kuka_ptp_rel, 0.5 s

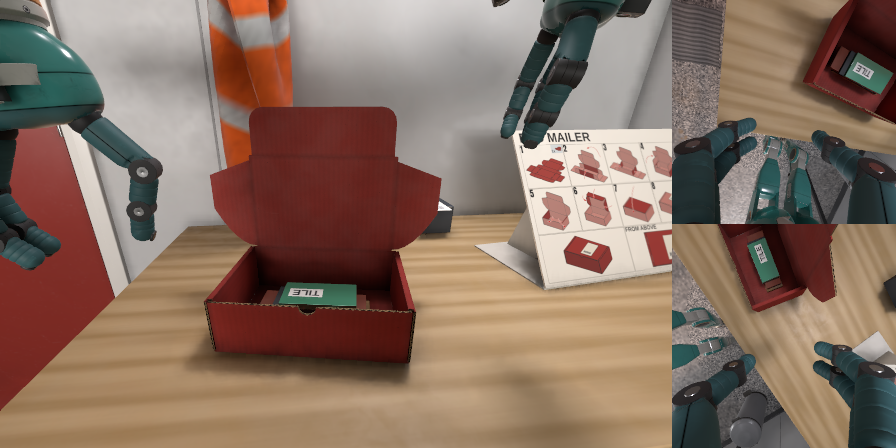R joints 90 54 -50 88 -88 98 -111, 538 -150 280, 7 18 -98, 96 -27 2, 63, tips 0 -40 146, 12 41 147, -12 40 147. L joints 76 82 -56 125 -86 84 -5, 395 244 198, 5 -9 -99, 40 -91 10, 60, tips 0 39 145, 12 -38 146, -12 -38 147. Torso joints 463. Base. Camera 199 11 290, 93 11 -35, 12 -99 0

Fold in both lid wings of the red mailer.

R: PTP_REL {A1 2.52, A2 -14.33, A3 -1.68, A4 -27.75, A5 -4.17, A6 -10.52, A7 -25.11}
R: GRIP(58.2)
R: SET_thumb({thumb_x 0.0, thumb_y 0.4, thumb_z 0.0})
R: SET_index({index_x 0.0, index_y -1.7, index_z 0.0})
R: SET_middle({middle_x 0.0, middle_y -0.7, middle_z 0.0})
L: PTP_REL {A1 -2.02, A2 3.13, A3 4.88, A4 -16.22, A5 5.86, A6 -0.32, A7 -55.92}
L: GRIP(57.7)
L: SET_thumb({thumb_x 0.0, thumb_y 2.8, thumb_z 1.2})
L: SET_index({index_x 0.0, index_y -2.1, index_z 0.4})
L: SET_middle({middle_x 0.0, middle_y -3.5, middle_z 0.3})
